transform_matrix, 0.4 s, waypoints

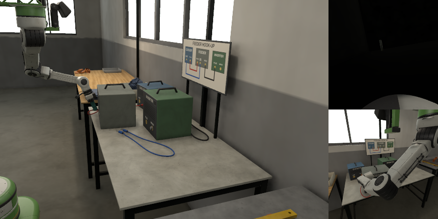R 667 321 67, 35 -1 -94, -7 -100 -1, 14. Base. Camera 492 -1631 655, 34 89 -29, 94 -35 3
matrix: 0.935 -0.067 0.347 0.667 -0.065 -0.998 -0.015 0.321 0.347 -0.009 -0.938 0.067; gripper: 0.014
base: 0.000 0.000 0.000

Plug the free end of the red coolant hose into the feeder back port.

matrix: 0.935 -0.066 0.348 0.666 -0.064 -0.998 -0.016 0.321 0.349 -0.008 -0.937 0.066; gripper: 0.031
